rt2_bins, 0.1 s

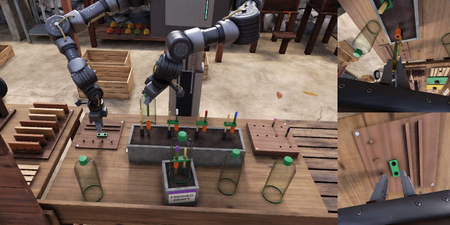R 444 -380 848, 0 1 -100, -99 -11 0, 30. L 508 -129 1078, -21 -42 -88, 90 -44 -1, 8. Base. Camera 1316 35 1689, -77 -8 -63, -11 99 2

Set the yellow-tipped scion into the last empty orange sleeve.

0 128 128 124 128 128 128 187 128 127 123 128 127 128 239 128 128 128
